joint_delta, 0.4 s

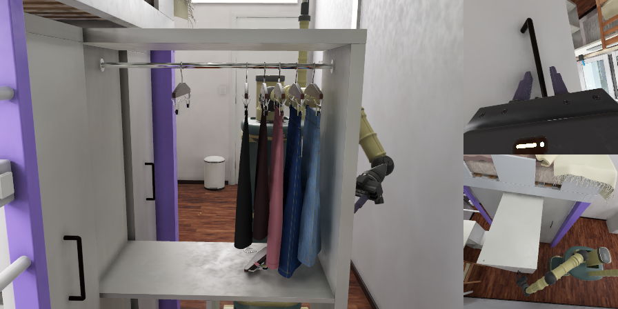R joints -35 81 2 60 104 -65 -44, 688 216 951, 58 -65 -50, 74 67 0, 36. Torso joints 848. Camera 1953 -126 1381, -98 -3 -20, -3 100 1

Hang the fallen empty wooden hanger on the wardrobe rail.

R465458518564509477531508
